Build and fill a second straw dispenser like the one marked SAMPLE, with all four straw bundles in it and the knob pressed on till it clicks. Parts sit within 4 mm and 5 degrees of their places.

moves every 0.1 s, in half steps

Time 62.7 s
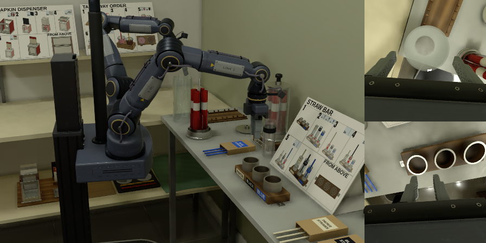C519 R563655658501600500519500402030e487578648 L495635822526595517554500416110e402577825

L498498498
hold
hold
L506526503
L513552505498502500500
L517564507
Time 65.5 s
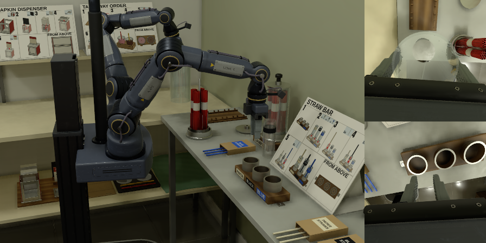C519 R563655658500600500519500402030e487578648 L497620814529595507524500403099e404578827

L506402446500522498500e529482489
L516400440500512498500e540468473
L524404437e547460458
L531404433e553456445
L535406431
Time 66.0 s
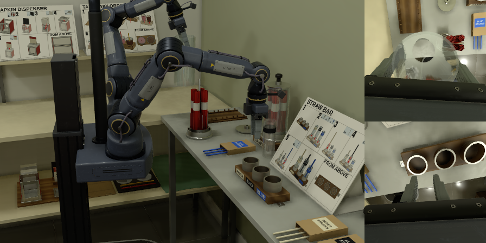C519 R563655658500600500519500402030e487578648 L503596799530595505517500401099e415570819

L535408431
L535414433500498498500
L537426432500502498500
L540446428500510498500
L535470433500520498500
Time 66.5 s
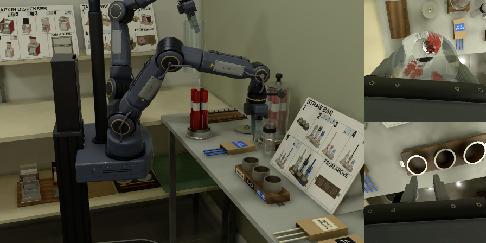C519 R563655658501600500519500402030e487578648 L513578780530595504513500401099e430561800

L530494441500530498500
L522518449500532498500
L515542462500528500500
L508554477500518500500
L502554492500508500500
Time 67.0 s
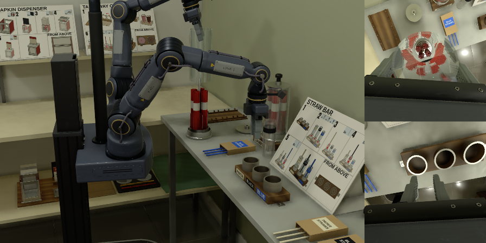C519 R563655658500600500519500402030e487578648 L519587770531595497490500400099e433561796

L496538499
L494516501
L496500501
hold
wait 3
L495496503
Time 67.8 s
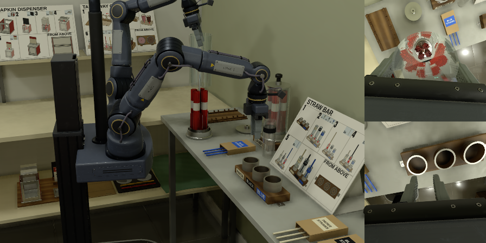C519 R563655658500600500519500402030e487578648 L519591770531595497490500401099e432561798

hold
L495494503
hold
hold
L496514499
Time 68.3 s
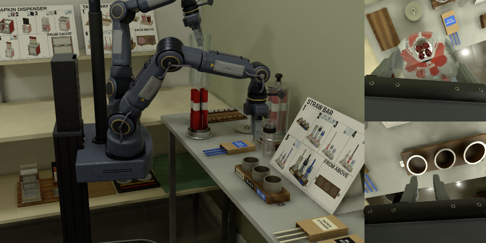C519 R563655658500600500519500402030e487578648 L519591770531595497490500401099e431561798

L496530499
L496540501
L496542501500500502500
L496554501
L496570501
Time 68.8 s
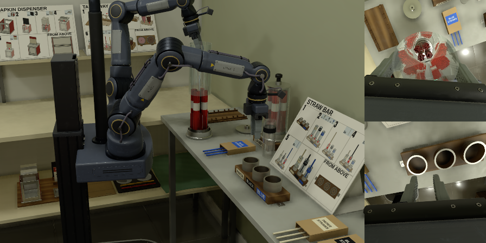C519 R563655658500600500519500402030e487578648 L519603770530595497490500401099e429562801

L495588503
L496596501
L496600501
L496596501
L496580501
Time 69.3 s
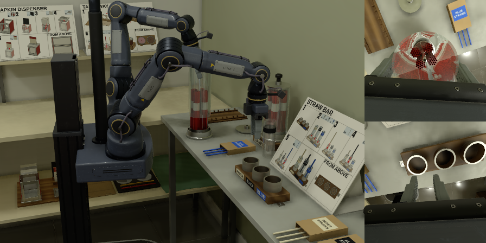C519 R563655658500600500519500402030e487578648 L519629770530595497490500401099e429562802

L496558501
L496536501
L496524501
L498510500
hold
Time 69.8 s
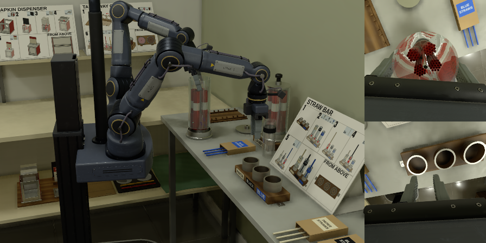C519 R563655658500600500519500402030e487578648 L518640770530595497490500401099e431562800

hold
L496494501
hold
L496498501
L498500502
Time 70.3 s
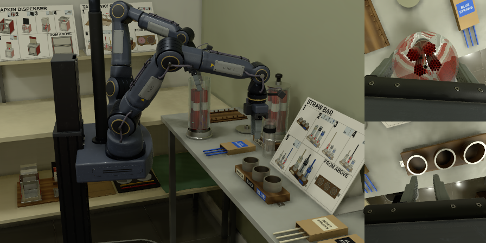C519 R563655658500600500519500402030e487578648 L518640770530595497490500401099e431562800

L498504502
L498506502
L496508501
L496508501
L496508501
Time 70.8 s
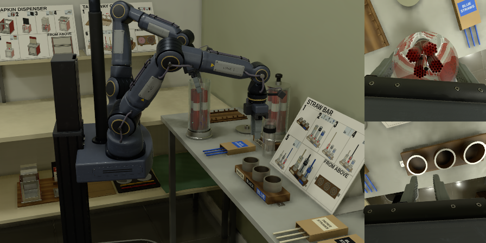C519 R563655658500600500519500402030e487578648 L518642770530595497490500401099e432561800

L498506500
L498506500
L496508501e502498488
L496508501
L496506499
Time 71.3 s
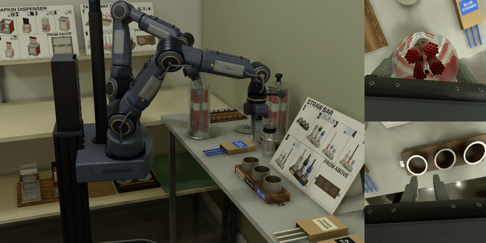C519 R563655658500600500519500402030e487578648 L518645770530595497490500401099e432561798

L498508502
L498508502
L498506502
L496506499
L496504499
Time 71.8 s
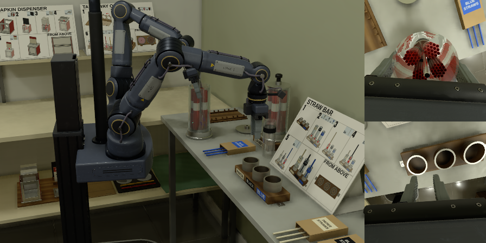C519 R563655658500600500519500402030e487578648 L518648770530595497490500401099e433561797

L498500502
L498496502
L498496500
hold
hold
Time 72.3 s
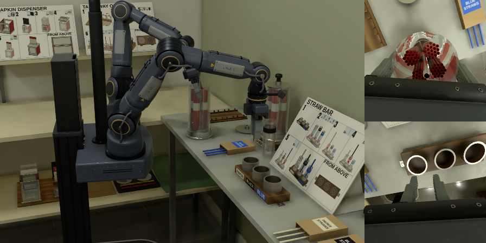C519 R563655658500600500519500402030e487578648 L518648770530595497490500400099e433561797

hold
hold
L498498500500500500511
hold
hold
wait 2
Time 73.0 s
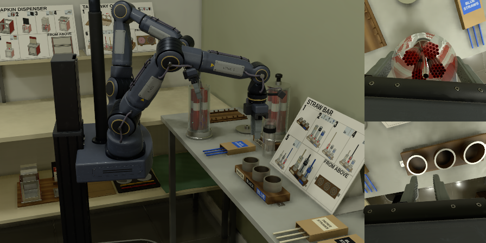C519 R563655658500600500519500402030e487578648 L518648770530595497490500400110e433561797

L498500502
hold
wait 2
R475500483500498498516 L489470502
R450500464500496498500 L483438503
R421500444501494496500 L488414508500500502500
